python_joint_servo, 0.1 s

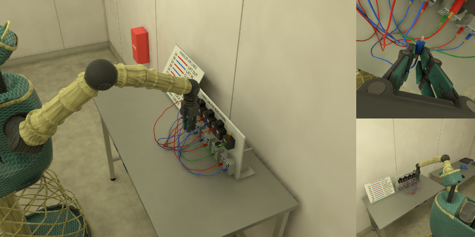R joints 144 29 8 90 -33 -58 3, 790 -427 239, 0 0 -100, 8 -100 0, 13. Torso joints 646. Base. Camera 4 -1569 1368, 42 67 -61, 85 -53 0
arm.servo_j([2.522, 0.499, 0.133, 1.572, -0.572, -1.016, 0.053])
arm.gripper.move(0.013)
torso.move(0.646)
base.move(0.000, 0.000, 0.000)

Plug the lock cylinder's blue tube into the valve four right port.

arm.servo_j([2.487, 0.511, 0.094, 1.498, -0.552, -1.028, 0.091])
arm.gripper.move(0.000)
